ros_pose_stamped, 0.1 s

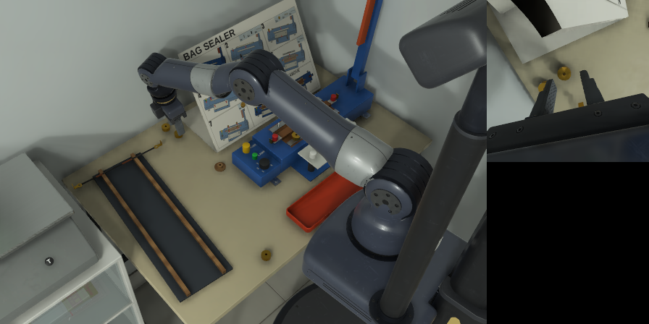R 709 45 55, -4 -15 -99, -97 23 1, 40. Base. Camera -176 714 1185, 44 -47 -76, -73 -68 0
pose: {position: {x: 0.7092, y: 0.0452, z: 0.0549}, orientation: {x: 0.621, y: -0.780, z: 0.046, w: 0.064}}
gripper: {position: 0.0397}
base: {forward: 0.0000, left: 0.0000, turn_left: 0.000}

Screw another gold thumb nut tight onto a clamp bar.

pose: {position: {x: 0.7141, y: 0.0405, z: 0.0490}, orientation: {x: 0.620, y: -0.781, z: 0.047, w: 0.060}}
